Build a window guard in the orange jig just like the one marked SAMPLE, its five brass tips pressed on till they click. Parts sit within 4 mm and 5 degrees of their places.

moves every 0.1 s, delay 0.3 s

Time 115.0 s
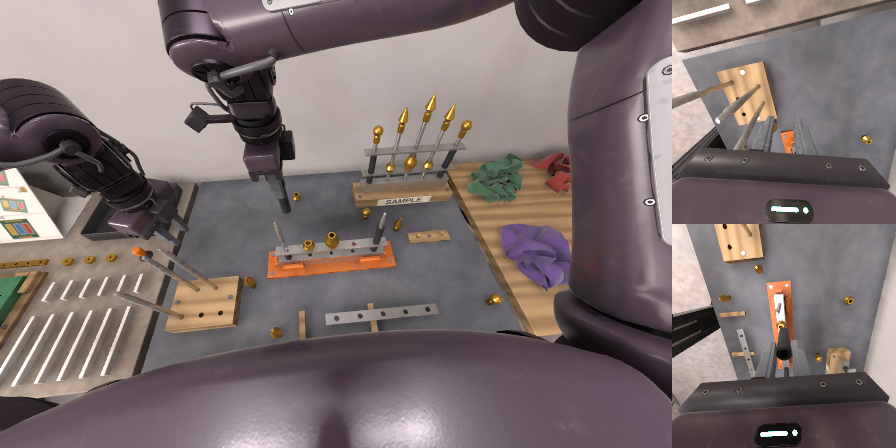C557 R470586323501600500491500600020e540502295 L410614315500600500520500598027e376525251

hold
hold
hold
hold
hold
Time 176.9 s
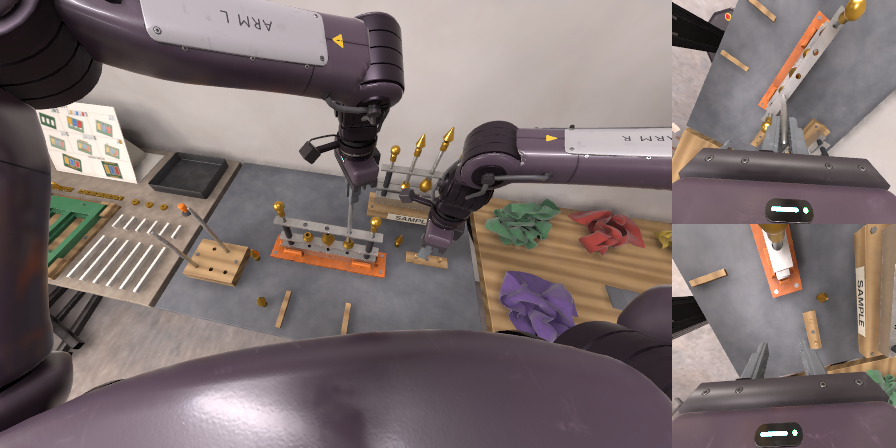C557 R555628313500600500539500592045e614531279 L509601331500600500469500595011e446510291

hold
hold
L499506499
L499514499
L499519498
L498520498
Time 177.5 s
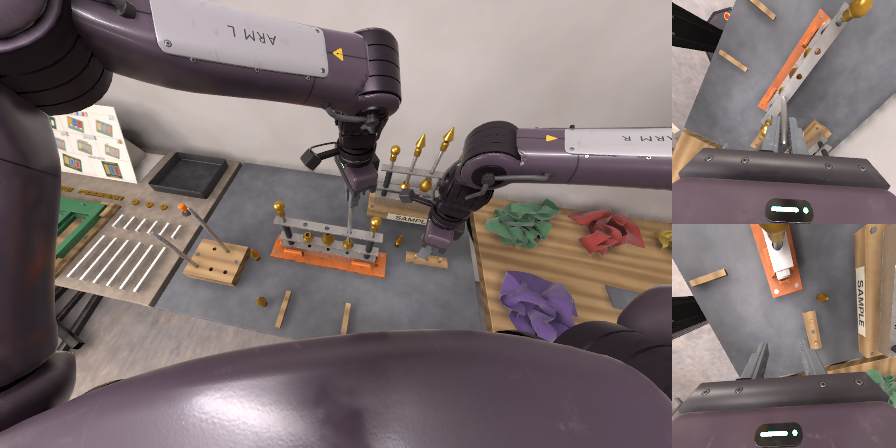C557 R555628313500600500539500592045e614531279 L509603331500600500469500595011e446511292

L498520498
L499520498
L499520498
L499520499
L499520499
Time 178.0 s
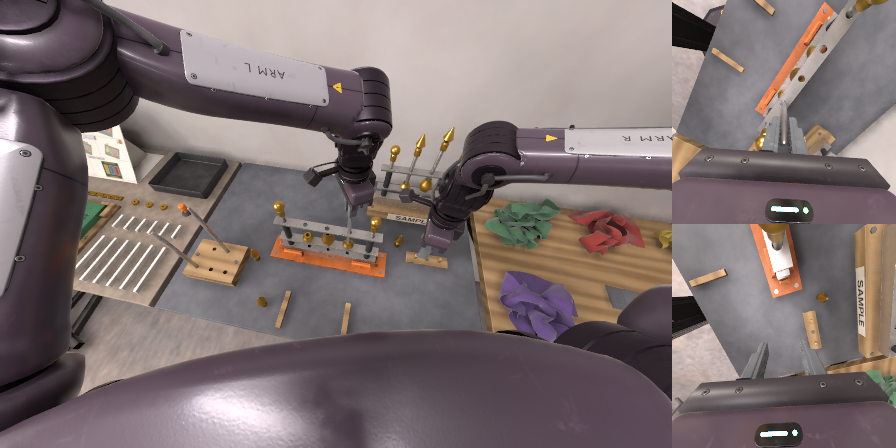C557 R555628313500600500539500592045e614531279 L509615331500600500469500595011e447516295

L499519499
L498515498
L499511498
L499505498
hold
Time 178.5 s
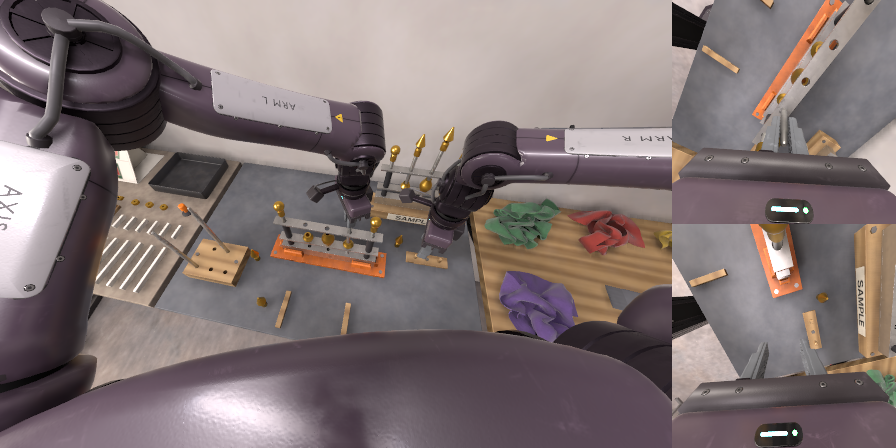C557 R555628313500600500539500592045e614531279 L509626331500600500469500595011e448523298

hold
hold
L499500499500500500516
hold
hold
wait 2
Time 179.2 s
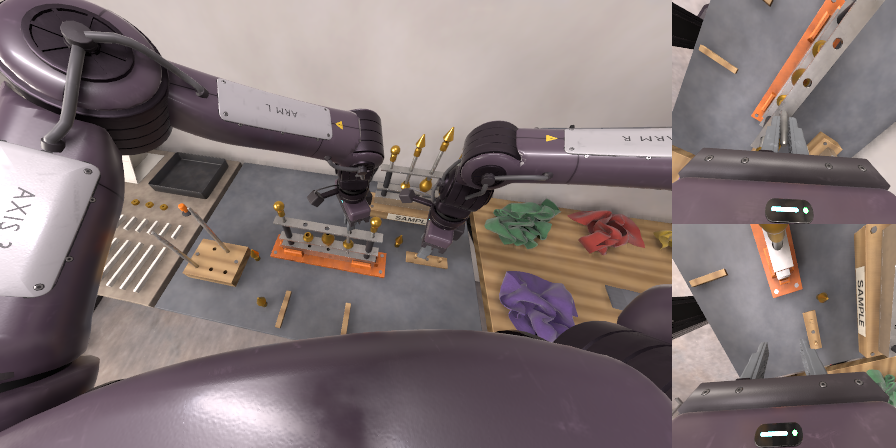C557 R555628314500600500539500592045e614531279 L509629331500600500469500595011e449525298

hold
L498497498
L498489498
L499478499500500499507
L497466499
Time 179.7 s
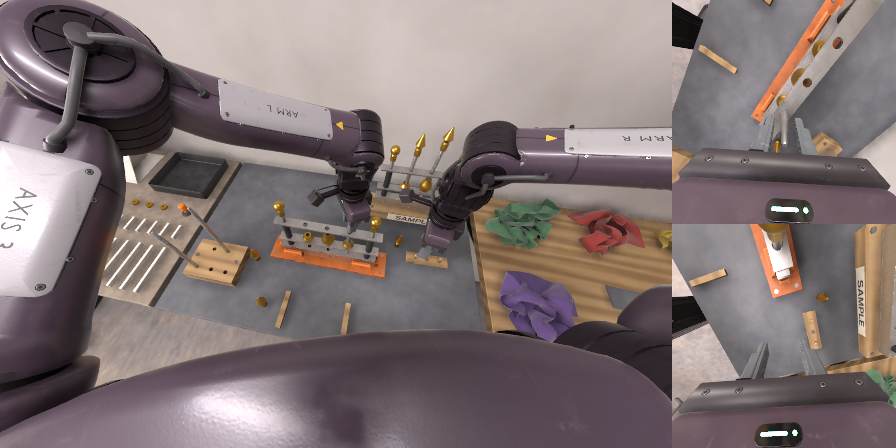C557 R555628313500600500539500592045e614531279 L509629331500600500469500595027e449525298

L491461498
L473471499e480480491
L454486499
L445494500
L444497500500500500500
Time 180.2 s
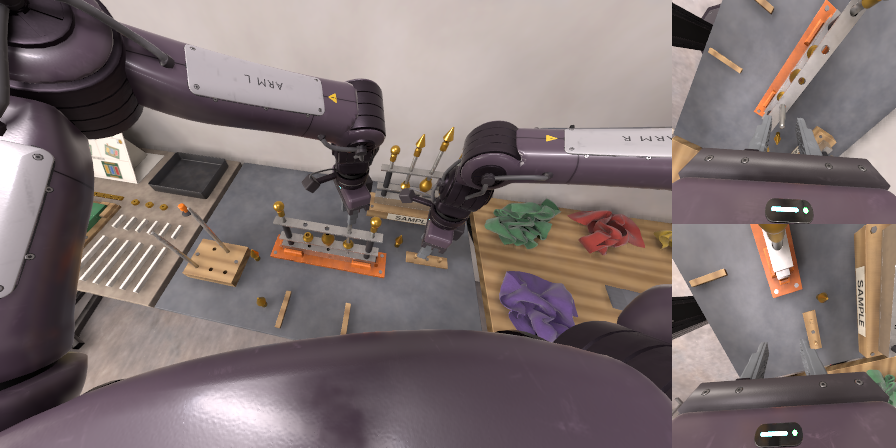C557 R555628313500600500539500592045e614531279 L508618331501600500469500595034e445517295

L445497500
L446497499500500501500
L446497499
L446497500
L445497500e466505483
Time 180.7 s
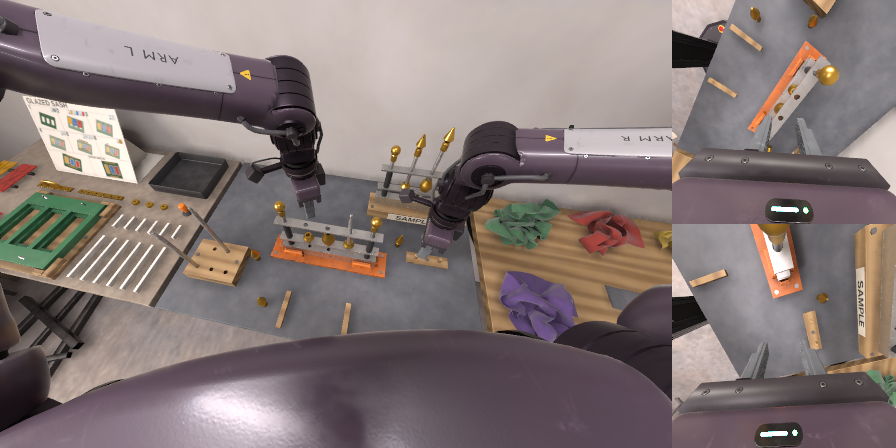C557 R555628313500600500539500592045e615531279 L480611332501600500469500595034e423512289

L444497500e466508483
L444497500e467512483
L445497500e471511483
L446497499
L446496500
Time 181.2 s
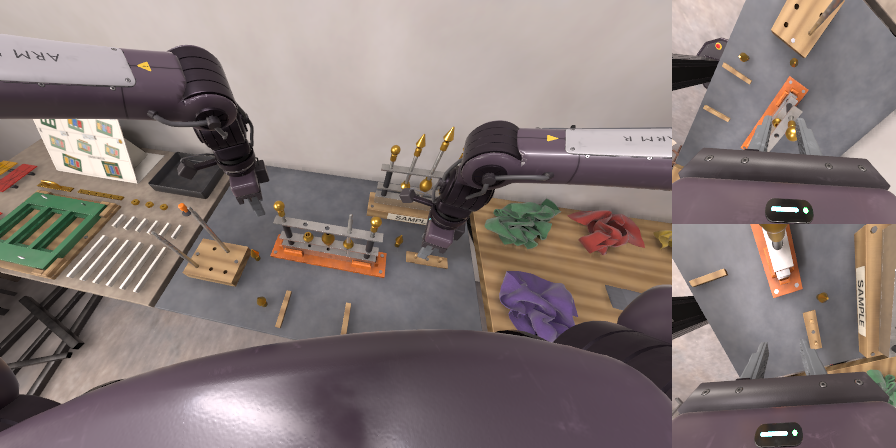C557 R555628314500600500539500592045e615531279 L453610333501600500469500595034e403512280

L448497500
L452497500
L463498499500500501500
L475499499
L488498499
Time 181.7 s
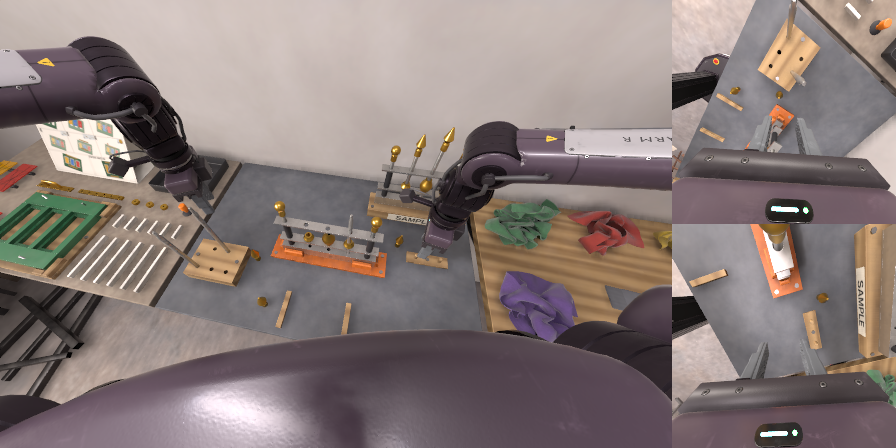C557 R556628314500600500539500592045e615531279 L420609334501600500469500595034e389517269

L497498499
L501499499
hold
hold
hold
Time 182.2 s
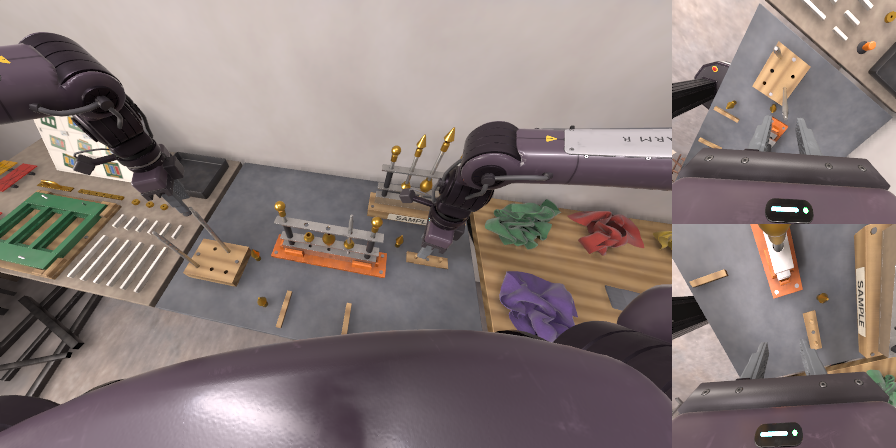C557 R556628314500600500539500592045e615531279 L408608334500600500469500595034e386518265

hold
L501499500
hold
hold
hold
R501507506500498500505e495506508 L500506499
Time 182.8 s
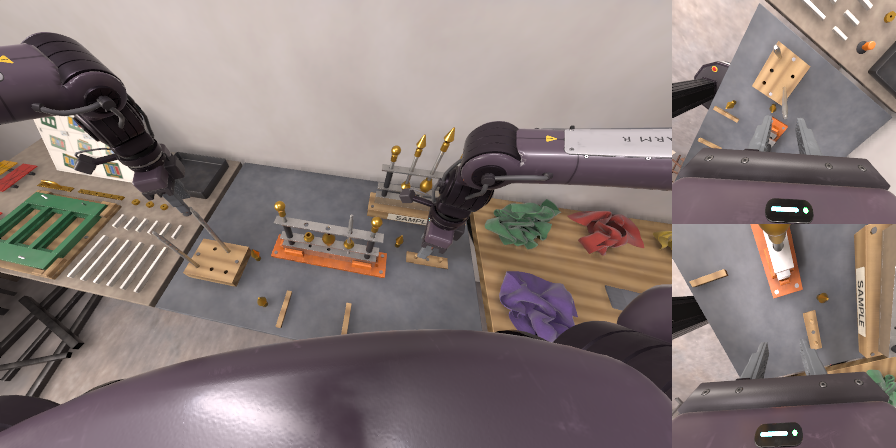C557 R556628314500600500539500592045e615531279 L409608334500600500469500595034e386518266

R501516515500497500500e493511514 L499514500e499511507
R501527524500496500500e490516520 L499521501e498515508
R501534531500494500500e486520524 L499524500e497517508
R501538535500493500500e484524525 L500523500e496518506
R501539535501493500500 L500521498500500500466
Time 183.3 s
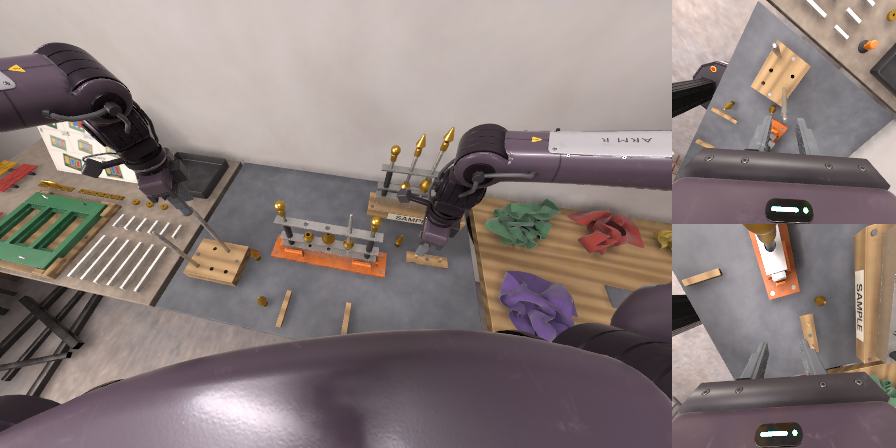C557 R556632317500600500537500593045e614534282 L409611335500600500469500595034e386520267

R501538533501494500500 L500516498
R501535531501494500500 L500511498
R501527525501495500500 L500505498
R501518517501497500500 L500501498
R501508508
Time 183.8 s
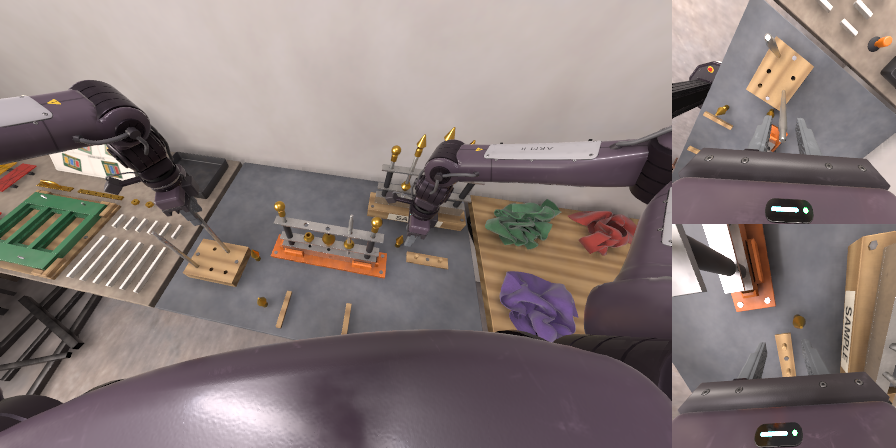C557 R557653335500600500526500597050e605545294 L408623335500600500469500595034e384527269

hold
R500499499
hold
hold
hold
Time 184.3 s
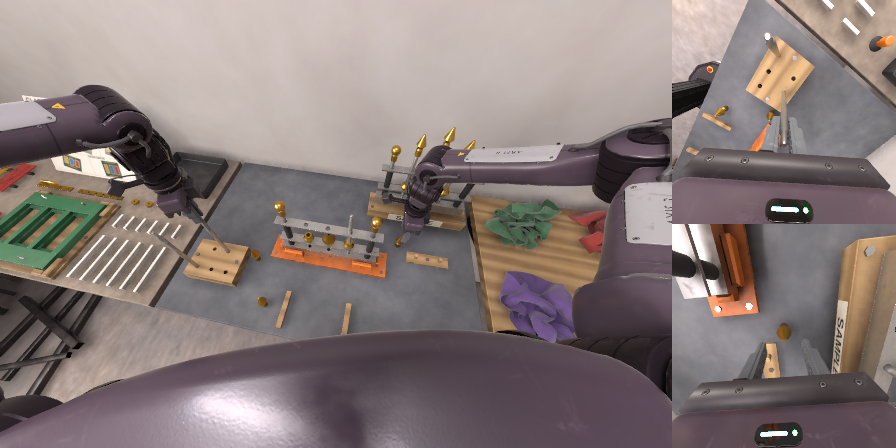C557 R557662344500600500521500598050e599549299 L408624335500600500469500595011e384528269

L501490499
L501479499
L501466499
L502457498
L505451496
L510450494e508479495
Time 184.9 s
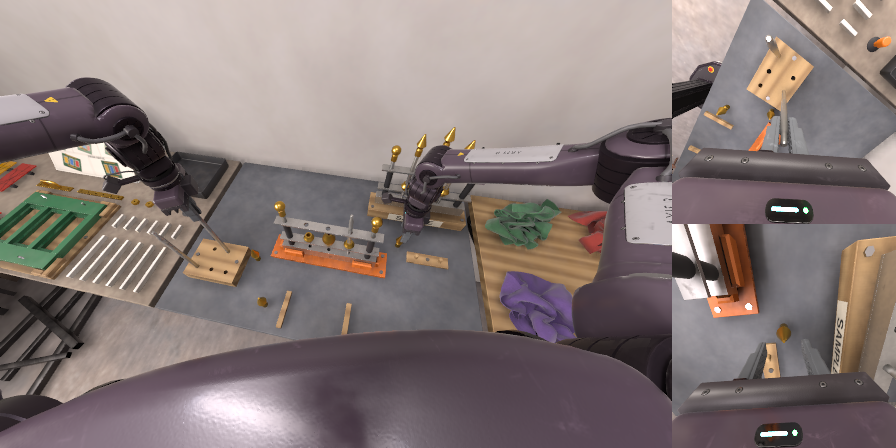C557 R557662344500600500521500598050e599549299 L409622335500600500469500595011e384526268

L520454491e513471495
L529459488e518467495
L536468485e517473496
L542476482e517477497
L546483482e516481501
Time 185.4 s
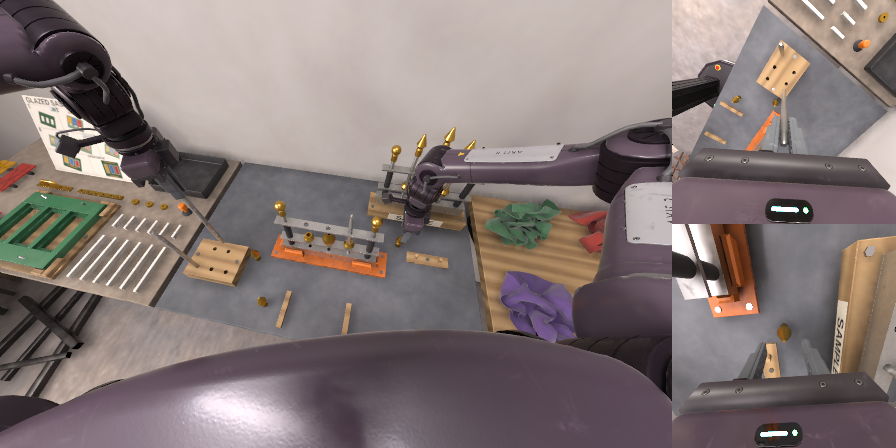C557 R557662344500600500521500598050e600549299 L413596333500600500469500595011e387515264

L547488483e515487506
L548490486e518489510
L549490490e526484510
L550489496e531483513
L550488501e533488518
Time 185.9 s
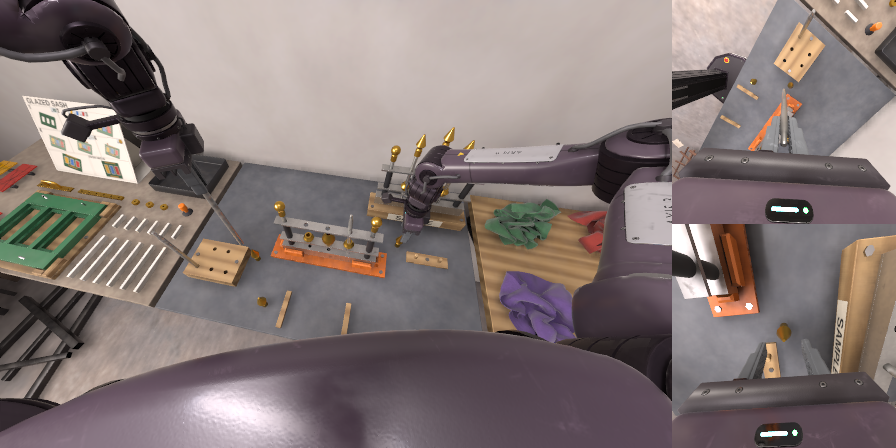C557 R557662344500600500521500598050e599549300 L436584324499600500469500595011e394503262

L550489506e535492521
L549490510
L547489514
L545490517
L543490517
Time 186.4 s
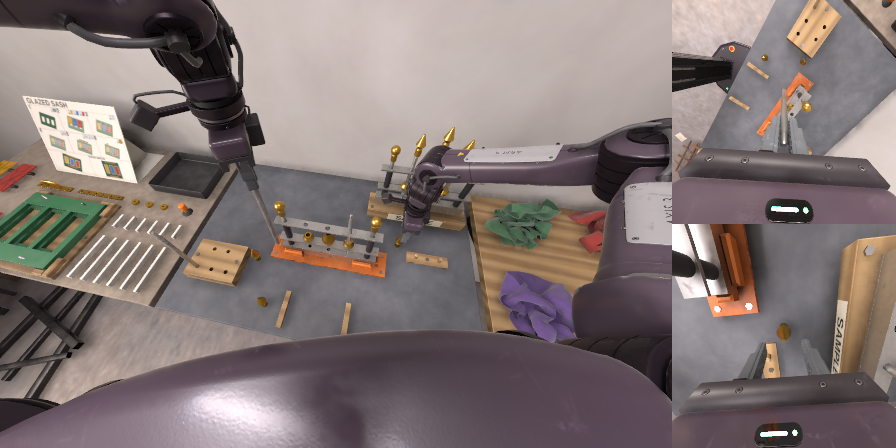C557 R557662344500600500521500598050e599549299 L461579322499600500469500595011e410496269

L540491515
L530492511
L519494506
L508497502
hold
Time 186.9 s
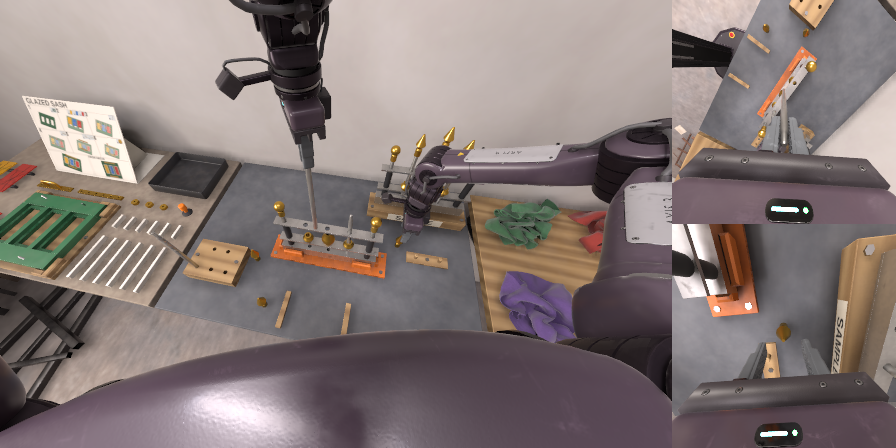C557 R557662344500600500521500598050e599549299 L488574332499600499469500595011e434495278

hold
hold
hold
hold
hold
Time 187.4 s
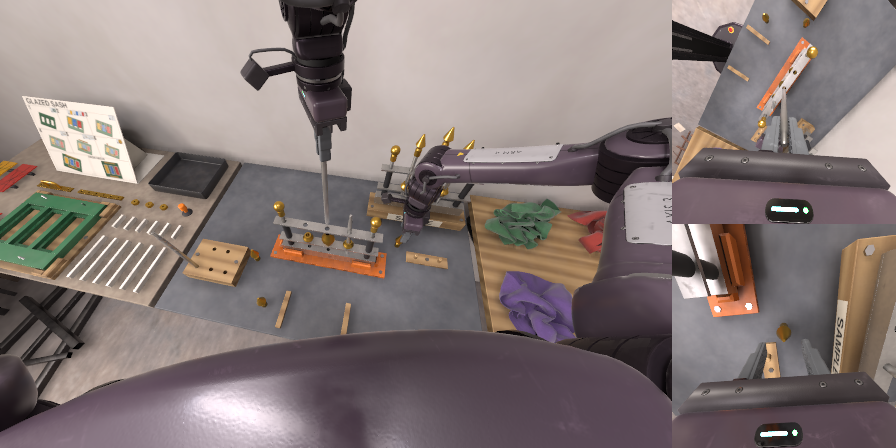C557 R556662344500600500521500598050e599549299 L494572334500600500469500595011e439495279

L498498498
hold
hold
hold
hold
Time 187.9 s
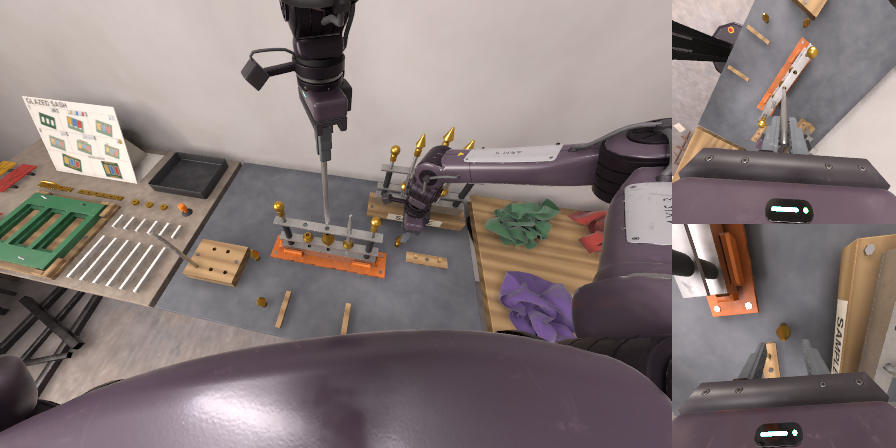C557 R556662344500600500521500598050e598549299 L494572334500600500469500595011e439495279

L499499498
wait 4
R498506499 L498507498
R497515499 L498515498
R497522499499499500500 L499517498
R498525500e492521504 L499515499
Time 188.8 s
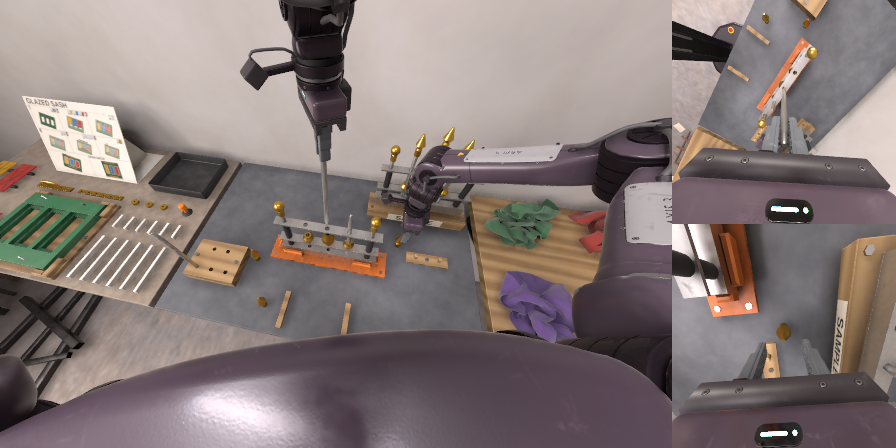C557 R556662344500600500521500598050e599549299 L494572334500600500469500595011e439495279

R500526499e493522503 L499513498
R500523498501500500460e492516503 L499513498
R499517498501500500460 L498516497
R499512498501500500460 L497518498
R499506499 L498520498
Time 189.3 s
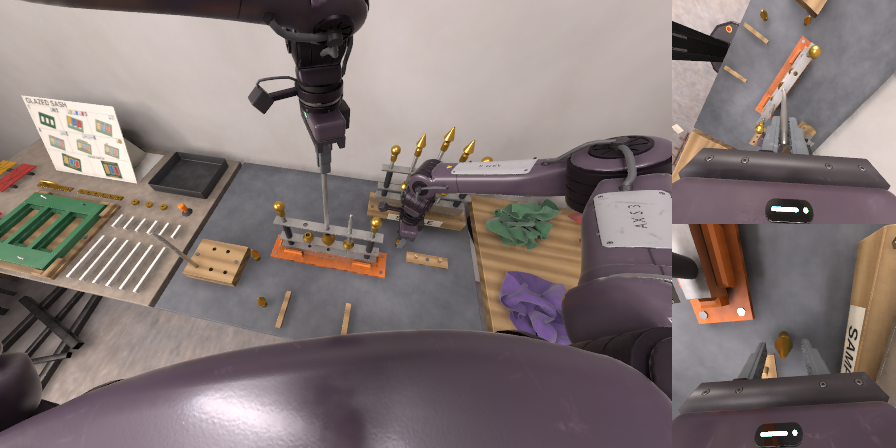C557 R556674344500600499520501598050e595557301 L494581334500600500469500595011e437499282

R499501499 L499520499
R499499499500500500462 L499518498
L499515498
L499508498
hold
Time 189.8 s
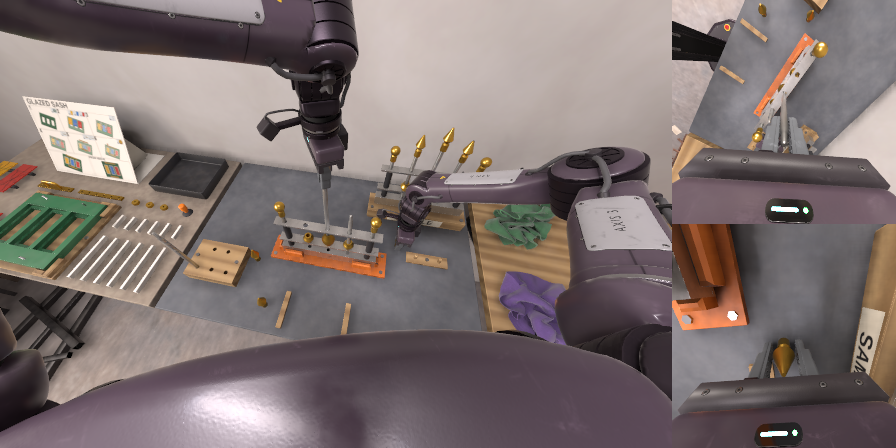C557 R556681344500600500520500598031e593561302 L494591334500600500469500595011e436504287

hold
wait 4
R498498498 L498499499
hold
hold
L498498498
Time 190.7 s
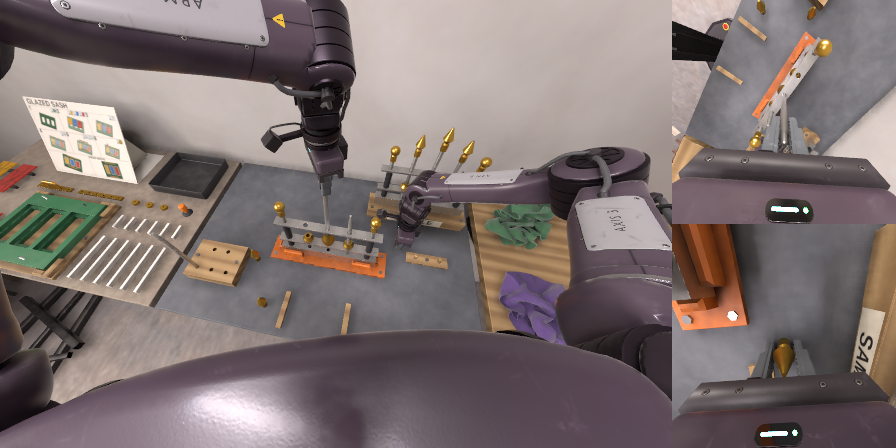C557 R556681344500600500520500598027e593561302 L494597334500600500469500595011e435506288

hold
hold
L499506498
L499514498
L498519498
L498520499
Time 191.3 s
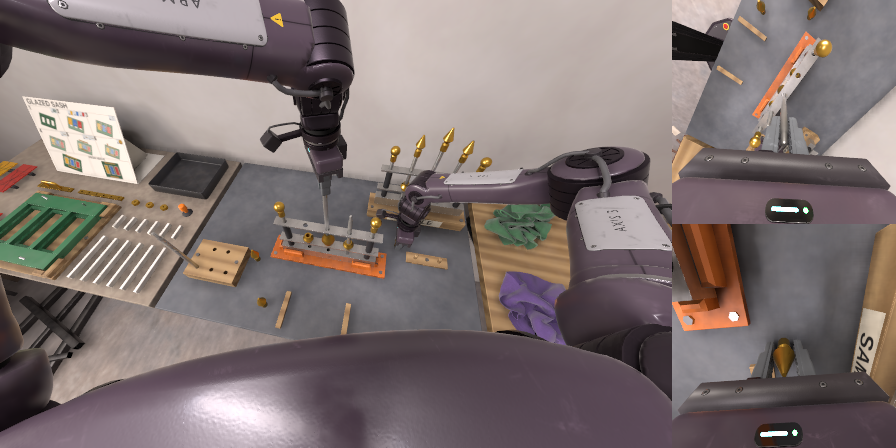C557 R555681344500600500520500598027e593561302 L493597334500600500469500595011e435506288

L499520499
L499520498
L499520498
L499520498
L499520498
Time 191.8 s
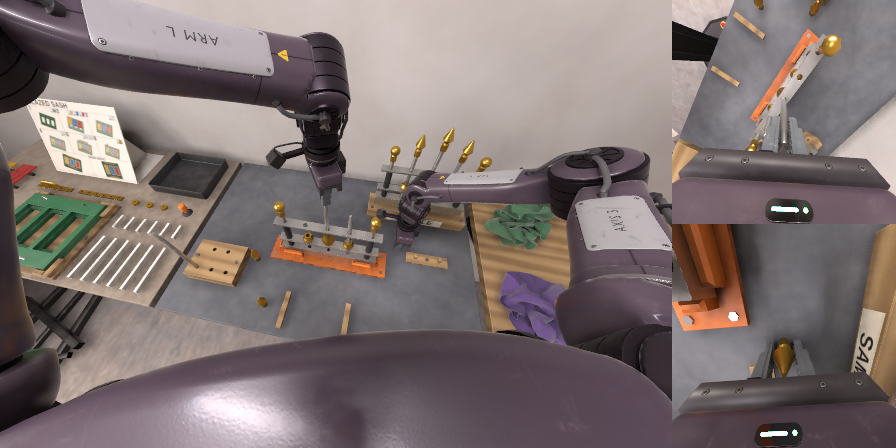C557 R555681344500600500520500598027e593561302 L493607334500600500469500595011e435511291

L498522498
L497527498
L497525499
L497522499
L497519499
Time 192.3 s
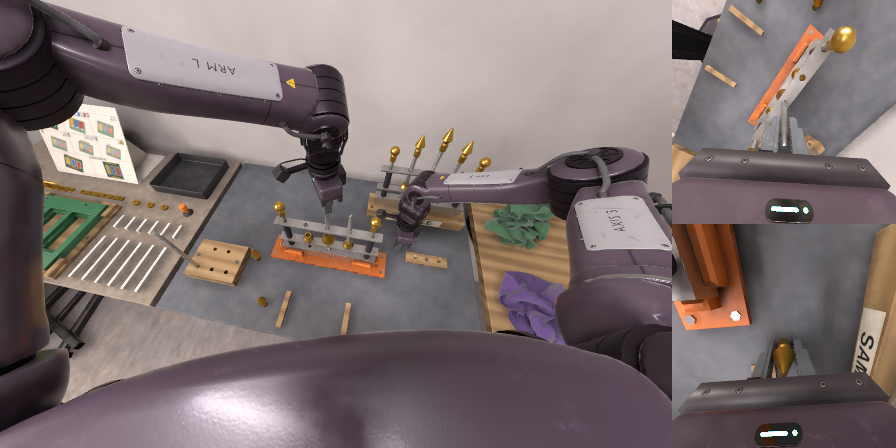C557 R555680344500600500520500598027e593562303 L494616335500600500469500595011e436516296

L497515498
hold
L496513497
L496509497e503502500
L497504498
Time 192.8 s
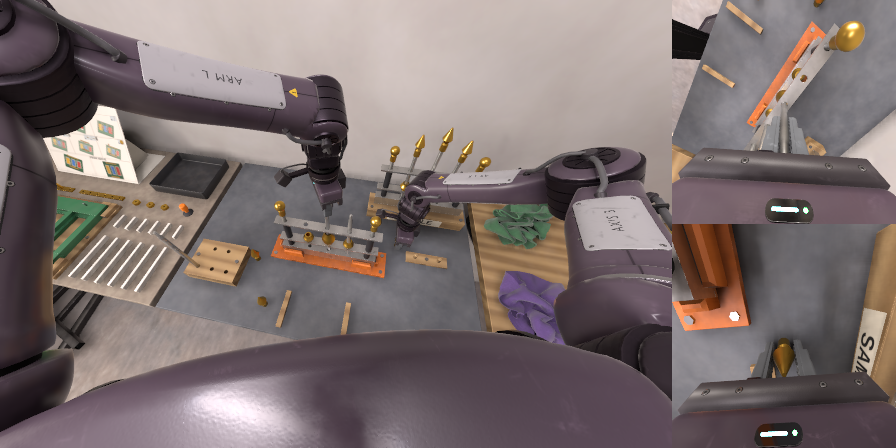C557 R555681345500600500520500598027e593562303 L494618336501600500469501595011e436518296

L497499498
L497495497
L498494497
hold
hold
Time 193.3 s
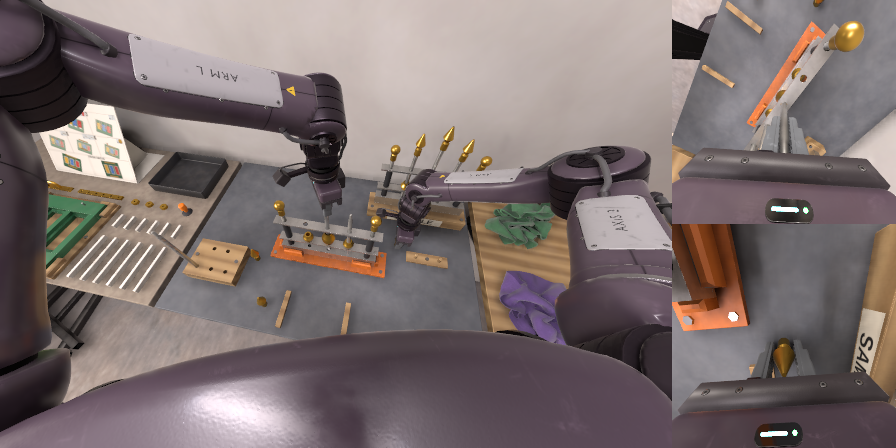C557 R555680344500600500520500598027e593561302 L494617335501600500469500595011e436516295

hold
L498501499
L498504499
L498506498
L499506498
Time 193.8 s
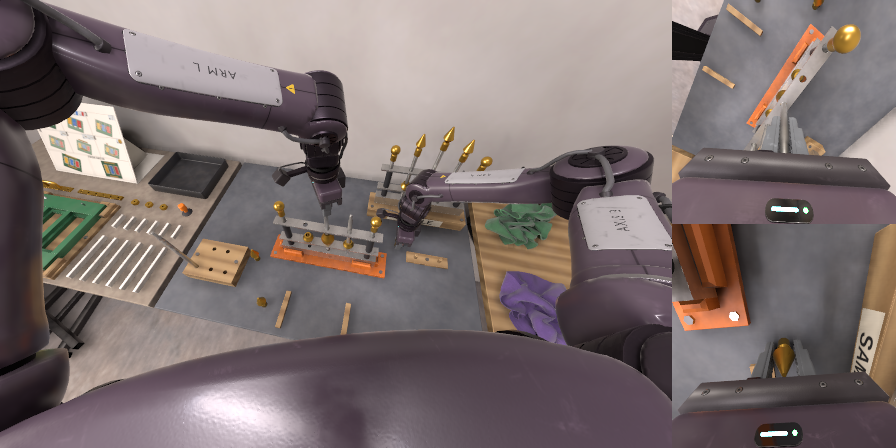C557 R555680344500600500520500598027e594561302 L493616334500600500469500595011e436515294

hold
hold
hold
L498503498
L498508498
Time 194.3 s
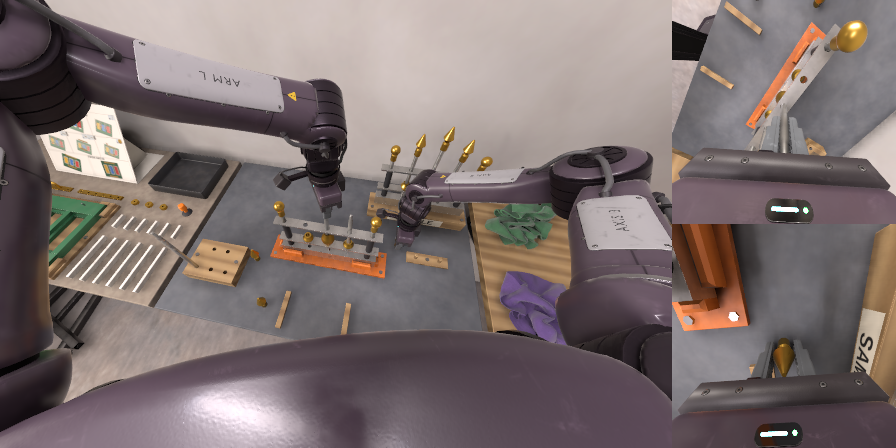C557 R555680344500600500520500598027e594561302 L493619334500600500469500595011e436517295

L498510498
L499510499
L499510499
L499509498
hold
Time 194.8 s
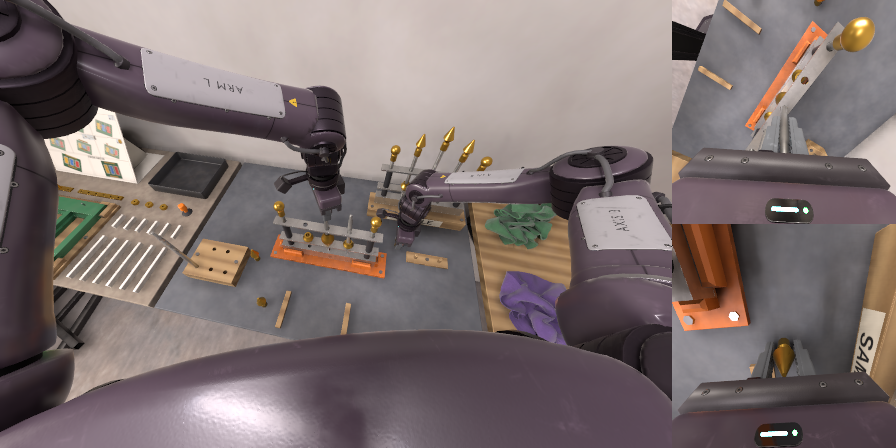C557 R555680344500600500520500598027e594561302 L493622334500600500469500595011e436518295

L498500498
hold
hold
L499499498500500500516
hold
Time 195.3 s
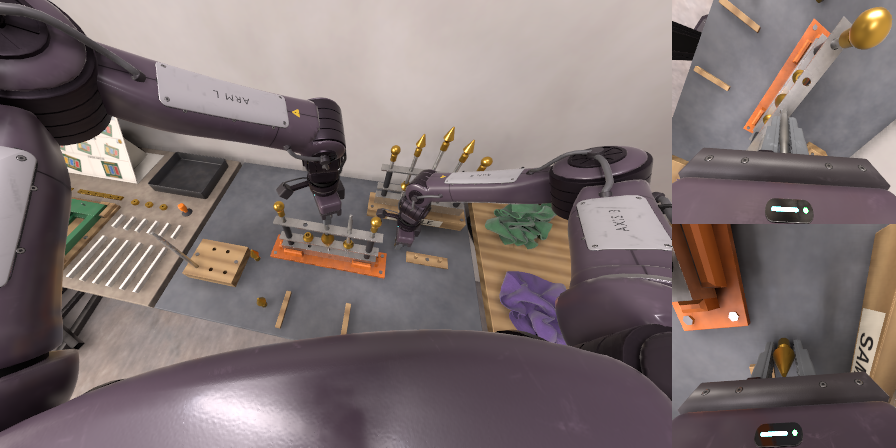C557 R555680344500600500520500598027e593561302 L493626334500600500469500595011e437521296

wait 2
L499500499
L499500499
R499497499 L499498498
R499489498 L499489498
R499479498 L499478498
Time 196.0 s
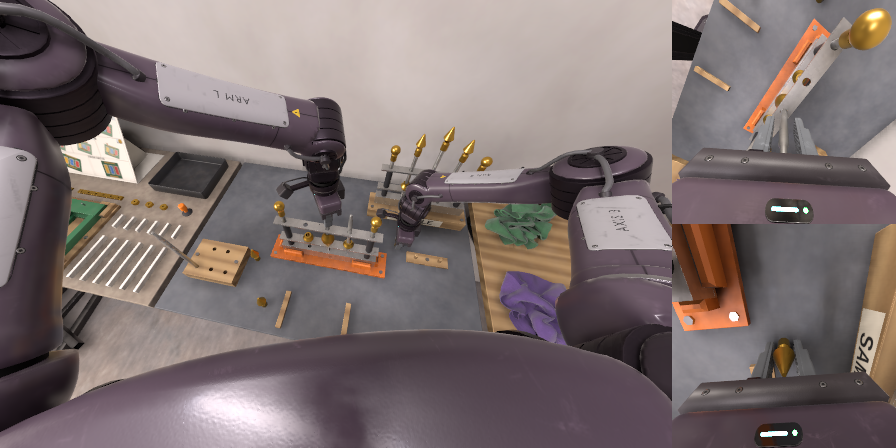C557 R555680344500600500520500598027e594561302 L493626334500600500469500595027e437521297

R499466499e506481498 L499466498
R497455500 L496459498500500500507
R492450501 L485463497500499500500
R486451503 L471473494500498500500
R478453507 L458487493500497500500
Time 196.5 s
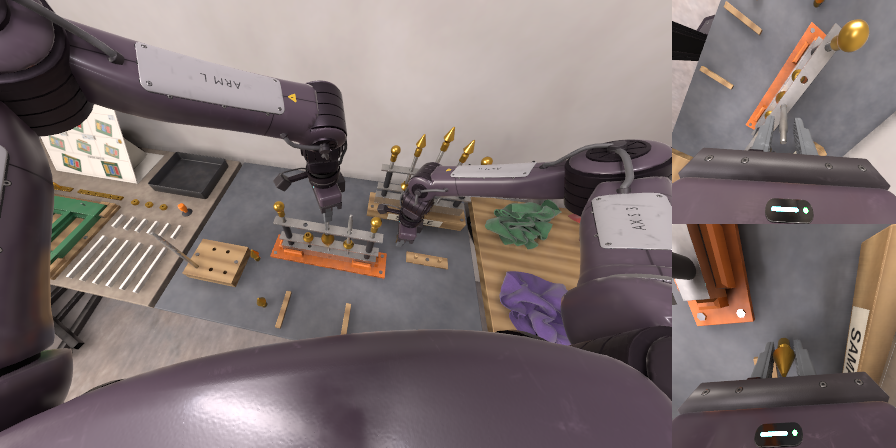C557 R555672343500600500520500598027e596556300 L493618334500600500469500595027e436516294

R471456508e483482510 L447499493500496500500
R466461510e477483513 L444505492500496500500e463499485
R463464510500501500500e474485514 L445505491500497500500e465499483
R463465505e473484512 L446505491500496500500e465503482
R464464498e473478509 L446505490500496500500e461513483
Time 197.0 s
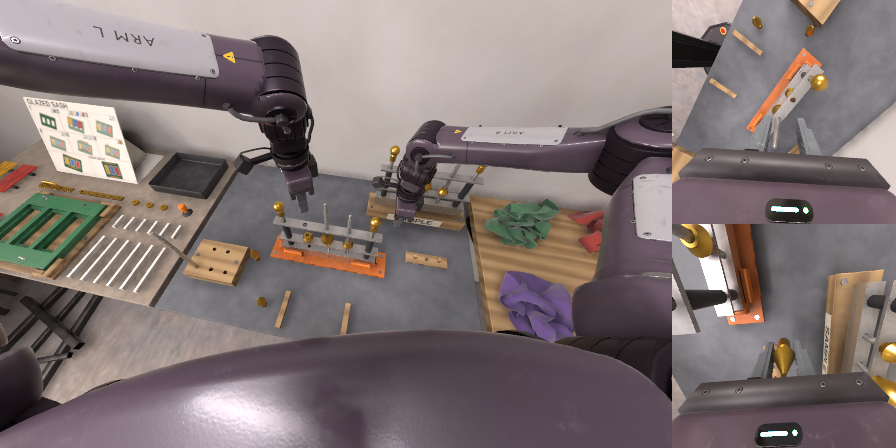C557 R546646347500600500520500598027e595545301 L476606332500600500465500594034e420509287

R465463490e476475506 L446504490500496501500e463514482
R467463483e478472502 L446504491500496501500e466516480
R470465476e482469497 L446504491500496500500e467518479
R474466471e486471495 L446505491500496500500
R476468469e487473493 L446505491500496501500
